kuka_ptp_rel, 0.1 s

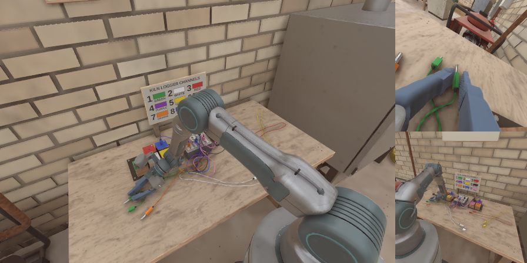R joints -12 69 88 91 60 14, 601 342 20, 2 89 -46, 98 6 18, 15. Torso joints 283. Base. Camera 45 324 760, 66 -40 -64, -54 -84 -3

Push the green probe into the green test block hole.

GRIP(15.5)
